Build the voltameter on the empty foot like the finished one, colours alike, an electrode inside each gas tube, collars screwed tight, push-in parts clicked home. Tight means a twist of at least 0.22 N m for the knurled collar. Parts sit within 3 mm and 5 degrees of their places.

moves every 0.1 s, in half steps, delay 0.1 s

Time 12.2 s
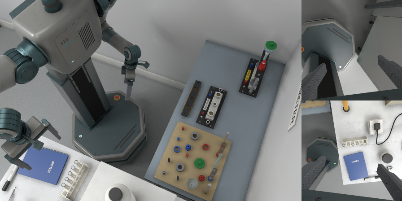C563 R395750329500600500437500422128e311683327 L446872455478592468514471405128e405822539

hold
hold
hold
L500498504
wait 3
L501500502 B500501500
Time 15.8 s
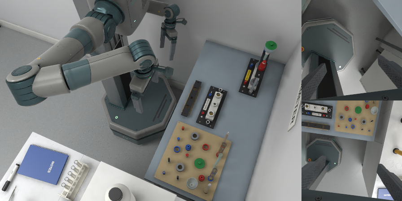C563 R486750383500600500459500409128e405683360 L504872517487592464538471412128e442822589

R511510527514506495500 L500500504
R515514535519510492500
R520516544525514492500
R526516556531518491500e499528488
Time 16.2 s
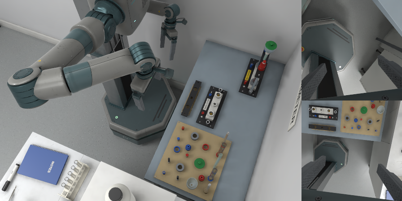C563 R488752387503600509455509411128e405685359 L504872518487592463538471412128e442822589

R533516567537522490500e499532486
R537512575543524490500e498542484
R542508582551530489500e498554482
R549500586557534490500e496564478
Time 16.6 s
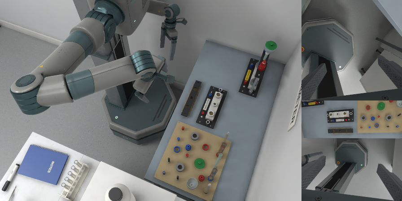C563 R494755398511595530446531422128e405690356 L504872518487592463538471412128e442822589

R552490585564540492500e494574478
R560480585568544495500
R566468580574548497500
R571458571579552502500
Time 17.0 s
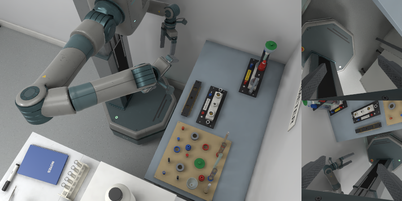C563 R504753412526577558432557454128e404701353 L504872518487592464538471412128e442822589

R578448557585556506500
R582442538592560511500
R588438516596562517500
R589442489601564522500
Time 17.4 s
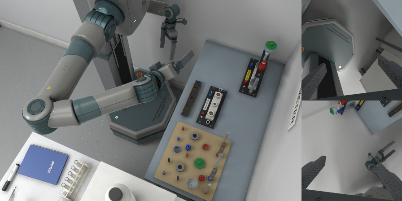C563 R517745421547544577424564511128e404715350 L504872518487592463538471412128e442822589

R591450463605564528500
R590466437610566532500
R588490415612566537500
R582518396615564543500
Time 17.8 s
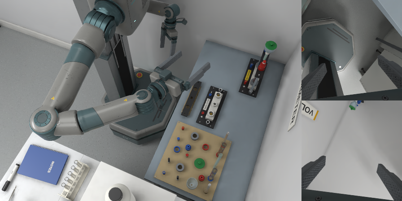C563 R533737414572506569432525569128e402733350 L504872518487592463538471412128e442822589

R573552380619564547500
R562588373619564551500
R548620373618562553500
R536638374610560554500
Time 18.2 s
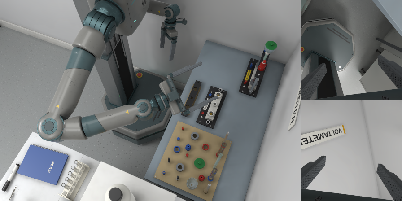C563 R545747393593492535465453581128e399753354 L504872518487592463538471412128e442822589

R526646377600560553500
R516646378589562550500e507544513
R503648383583564548500e513534509
R486650393581566544500e515528507
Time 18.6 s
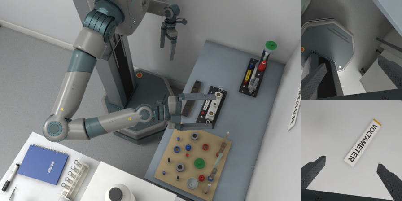C563 R550772371599511500510410542128e399765358 L504872518487592463538471412128e442822589

R469652407576566543500e515526505
R454652420572568541500e517528504
R441650431566568540500e516524502
R429646447562568536500e518524504
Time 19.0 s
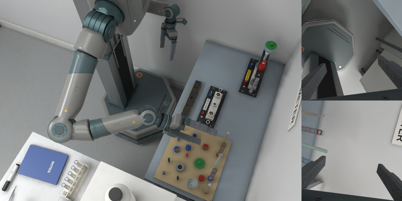C563 R544798354588540474539409488128e401770359 L504872518487592463538471412128e442822589

R420636460556568535500e518522504
R413626470552570535500e520522502
R411608474551572531500e526520501
R415588478553574529500e530518499
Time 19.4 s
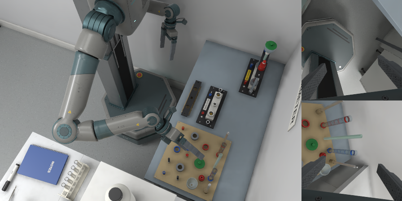C563 R531822347563567462541429443128e404775360 L504872518487592463538471412128e442822589

R426564481555576525500e534518499
R435544490554574521500e538516498
R442530504552570519500e538516498
R449518513548564519500e536512497
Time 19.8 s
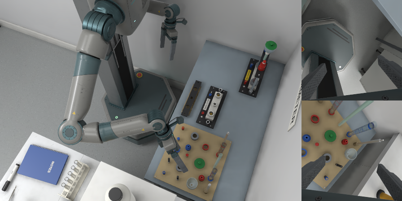C563 R518834344536587465515458411128e409778360 L504872518487592463538471412128e442822589

R454508523544558520500e536510495
R460502526538552518500e534508495
R465496530534546519500e532506495
R469492529530540517500
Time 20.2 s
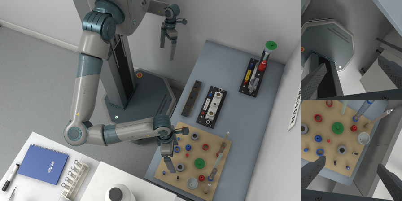C563 R510836347517597480485483403128e415779359 L504872518487592463538471412128e442822589

R473488529526534516500
R477486528521528514500
R480486524519524512500
R484488520515518511500
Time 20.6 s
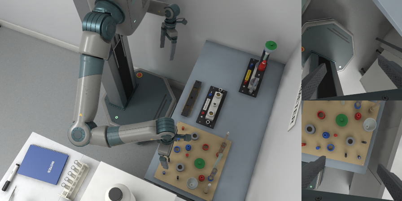C563 R506834352505600493467495406128e419780359 L504872518487592463538471412128e442822589

R487490515511514509500
R493492511507508505500
hold
R499496506
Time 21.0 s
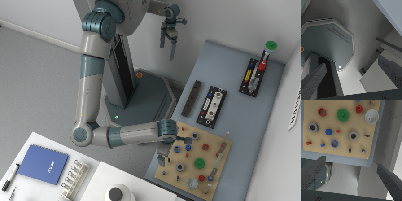C563 R504833354500600500460500409128e421781359 L504872518487592463538471412128e442822589

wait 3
R498498502
hold
R498496504
hold
R498496504
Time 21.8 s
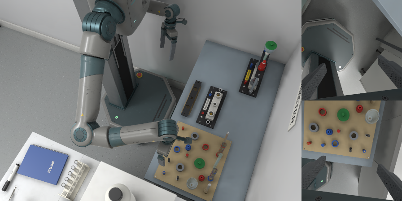C563 R504833354500600500460500409128e421781359 L504872518487592463538471412128e442822589

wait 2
E497501
E479510
E449525
E418539
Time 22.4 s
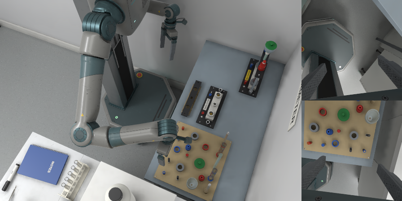C563 R504833354500600500460500409128e421781359 L504872518487592463538471412128e442822589

E399548
E401547
E424536
hold
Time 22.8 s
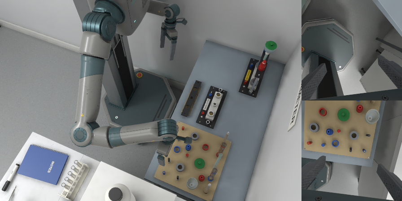C563 R504833354500600500460500409128e421781359 L504872518487592463538471412128e442822589

hold
hold
hold
hold
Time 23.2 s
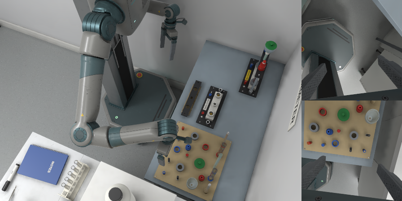C563 R504833354500600500460500409128e421781359 L504872518487592463538471412128e442822589

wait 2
R498502504500500500460e499490496
R498514504500500500460e497486492
R501542504500500500460e494488495
R501572504500500500460
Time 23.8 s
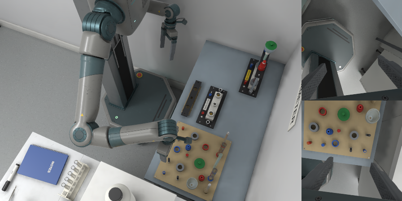C563 R504834355500600500460500409083e421780358 L504872518487592463538471412128e442822589

R502596506500500500460
R500612507500500500477
R502616506
R499610506
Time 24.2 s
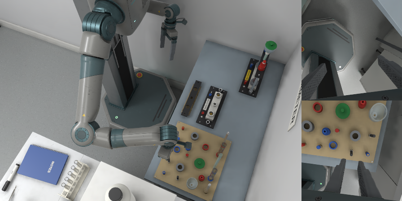C563 R505851355499600500460500409030e420783360 L504872518487592463538471412128e442822589

R500586503
R500560503
R500532503
hold
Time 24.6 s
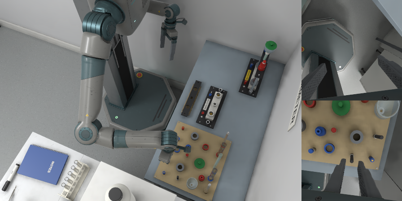C563 R505866356499600500460500409030e421790365 L504872518487592463538471412128e442822589

hold
hold
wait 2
R500506503
R500516503
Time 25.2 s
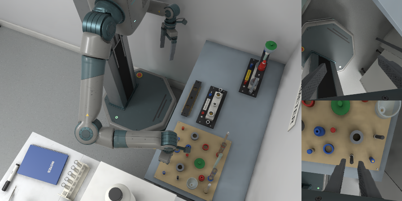C563 R505867355500600500460500409030e421791365 L504872518487592463538471412128e442822589

R500528503
R500536503
R500536503
R500528503
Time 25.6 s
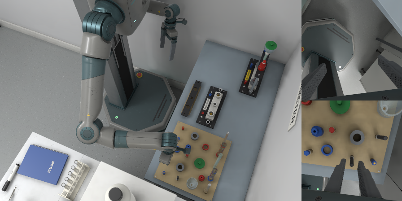C563 R505872356500600500460500408030e422793366 L504872518487592463538471412128e442822589

R498516501
hold
hold
hold
